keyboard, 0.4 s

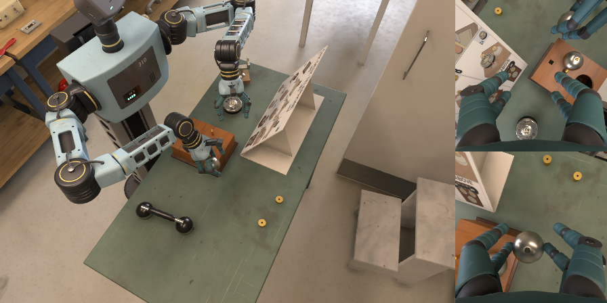R -92 964 553, 40 91 -7, -15 -1 -99, 68, tips 19 -42 131, 19 42 131, -19 28 130, -19 -38 133. L -27 911 721, 4 90 -43, -99 -1 -11, 70, tips 19 43 131, 19 -43 131, -19 -43 131, -19 43 132. Base. Camera 1953, -4 85 53, 100 5 0

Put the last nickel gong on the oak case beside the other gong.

R> r17 w89 q14 L> d44 r15 w59 q2 x1
